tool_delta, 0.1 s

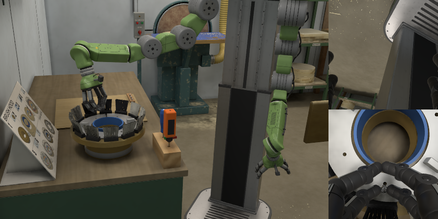R -279 573 1433, 27 94 -21, -63 1 -78, 0, tips 18 -8 146, 18 5 146, -18 12 146, -18 -11 146. L 557 934 1523, 23 85 48, -97 23 6, 126, tips 18 74 147, 18 -74 147, -18 -74 147, -18 74 147. Base. Camera 1577, 1 37 93, 100 -2 0

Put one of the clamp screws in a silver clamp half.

R500500502499500500500t500502499i500496498m500494498r500506498 L500500500 B500500500
